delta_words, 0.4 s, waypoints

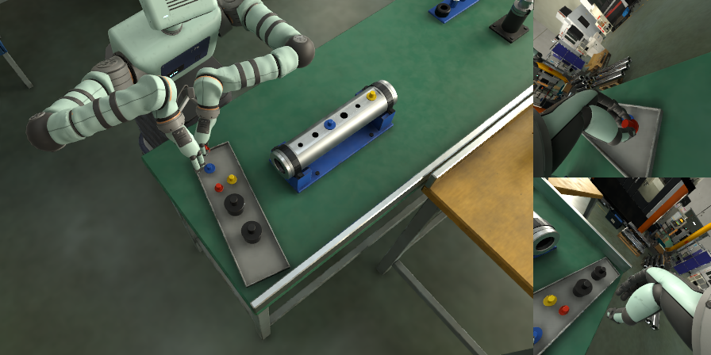R -196 957 539, 0 100 0, 54 0 -84, 25, tips 13 20 105, 17 58 105, 4 58 105. L -203 1112 667, 0 100 0, 19 0 98, 9, tips 13 -27 104, 18 -50 105, 3 -46 105. Base. Camera 1178, -2 89 45, 100 2 0

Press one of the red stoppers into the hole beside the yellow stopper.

R right 21 down 48 away 14 open 1t500500500i501501500m500500500 L right 89 up 35 away 20 tipaway 0 close 9t500492498i499505499m500503499 B500501500
